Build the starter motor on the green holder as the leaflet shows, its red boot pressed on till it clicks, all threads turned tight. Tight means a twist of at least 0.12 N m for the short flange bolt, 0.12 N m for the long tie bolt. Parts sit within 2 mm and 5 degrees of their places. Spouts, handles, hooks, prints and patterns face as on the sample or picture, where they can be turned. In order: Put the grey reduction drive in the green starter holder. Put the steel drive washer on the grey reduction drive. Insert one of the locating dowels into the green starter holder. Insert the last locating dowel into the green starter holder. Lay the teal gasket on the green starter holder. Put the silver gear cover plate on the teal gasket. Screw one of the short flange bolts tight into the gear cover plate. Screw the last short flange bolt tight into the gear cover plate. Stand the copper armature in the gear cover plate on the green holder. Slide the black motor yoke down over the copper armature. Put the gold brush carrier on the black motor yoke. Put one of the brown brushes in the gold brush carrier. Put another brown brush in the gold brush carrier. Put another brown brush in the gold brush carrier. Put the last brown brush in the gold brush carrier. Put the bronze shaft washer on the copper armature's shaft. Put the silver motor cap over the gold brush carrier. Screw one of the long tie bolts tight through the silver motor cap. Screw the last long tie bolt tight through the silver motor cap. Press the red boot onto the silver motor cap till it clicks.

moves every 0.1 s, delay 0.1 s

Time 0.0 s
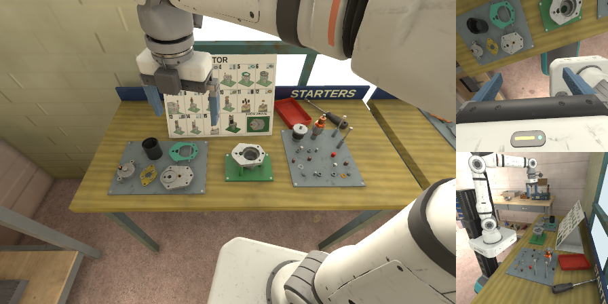C552 R476570326501600500597499477110e539510257

hold
R502497501
R506492503500500501460
R516495510500500501460
R529505518500500500460
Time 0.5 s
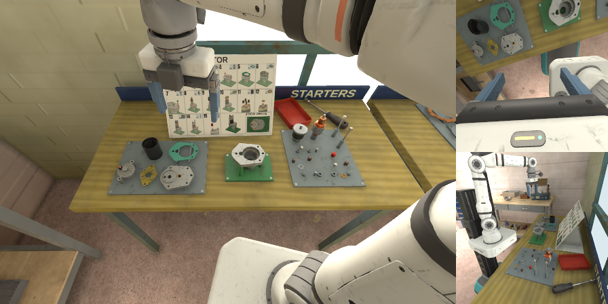C552 R480568328500600500597500477092e540510257

R538514524500500500460
R542518526500500500460
R543521526500500499460
R543523527501500499460
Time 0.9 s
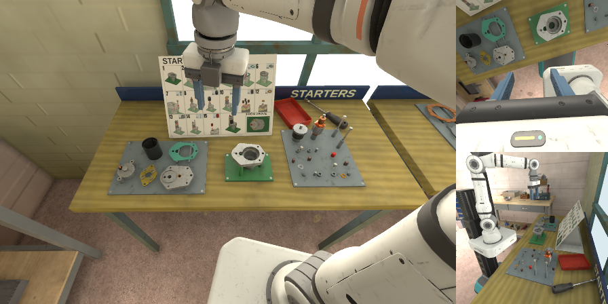C552 R497575339500600499597500477056e540510257

R542524527501500499467
R542524526
R542525527
R542526527
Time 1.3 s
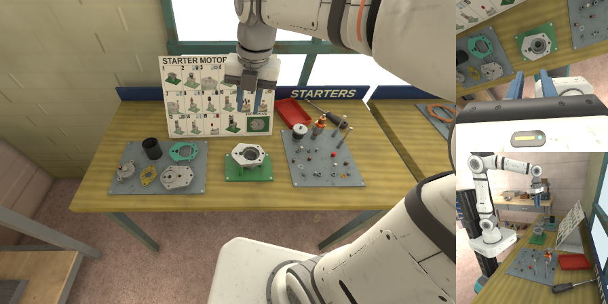C552 R515585350500600500597500477023e540510262

R542526526
R541527526
R541527526
R541528526
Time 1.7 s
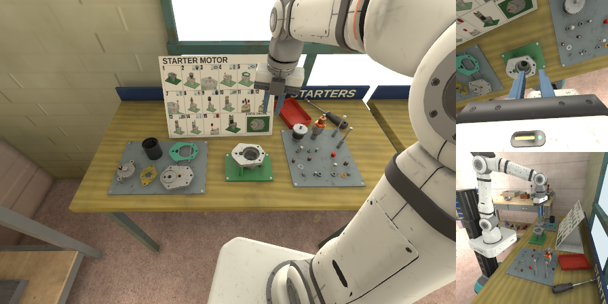C552 R533597361500600499597500477023e541511272

R541528526
R540529525
R540530525
R540530525
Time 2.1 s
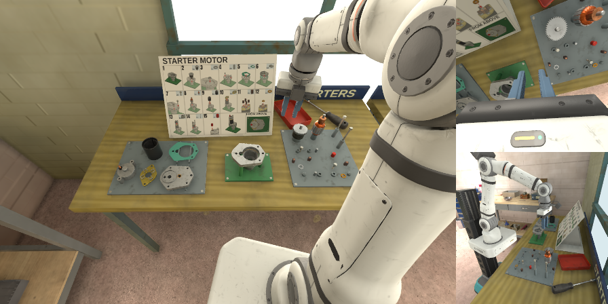C552 R550609372500600499597500477023e545515286

R537530523
R532529521
R524525516
R516521510
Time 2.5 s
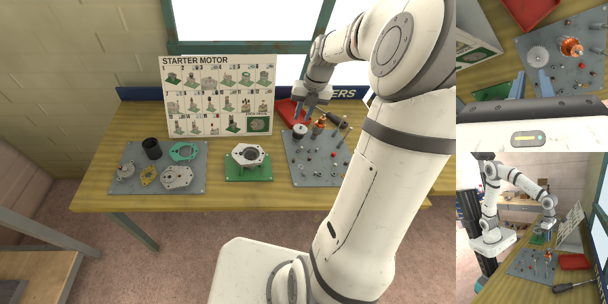C552 R564622380500600499597500477023e550521298

R509515505
R503508502
R501503501
hold
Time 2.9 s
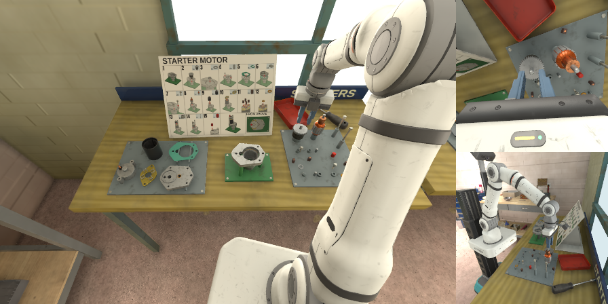C552 R566626382500600500597500477023e551522301

hold
R499500499
R499503498
R499507498
R499512499
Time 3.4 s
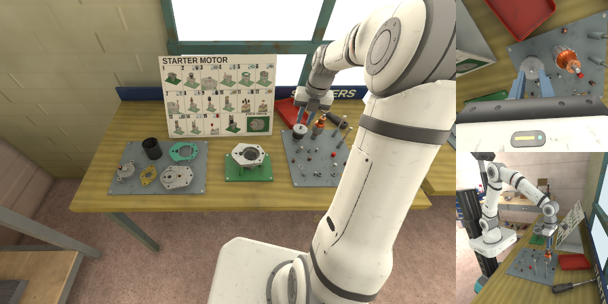C552 R566627382500600500597500477023e551523302

R500514500
R500512500
R500509500
hold
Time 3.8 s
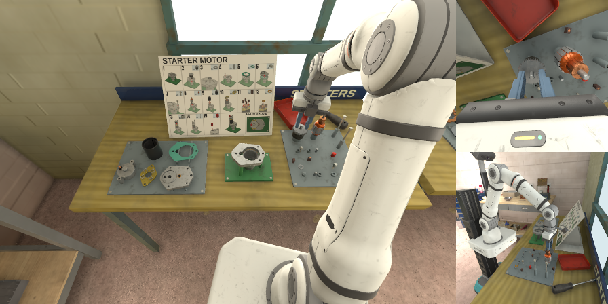C552 R566633381500600500597500477023e552524304

hold
R500500499500500500477
hold
R500500500
